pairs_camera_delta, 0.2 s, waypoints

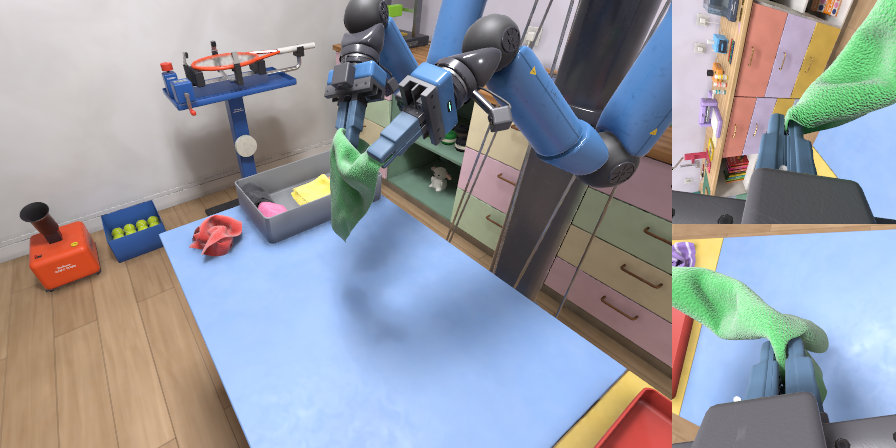R 19 -144 628, -15 99 -8, -78 -7 62, 9. L 61 -94 493, -70 71 -10, 36 47 81, 2. Base. Camera 607, -3 -79 -62

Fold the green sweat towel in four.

R: position x=+0 y=+0 z=+0 rotation rx=+0.4 ry=-0.2 rz=+0.3 grip=+26 | L: position x=+0 y=+0 z=+0 rotation rx=-0.1 ry=+0.1 rz=+0.0 grip=-2 | base forward=+0 left=+0 turn_left=+0.0
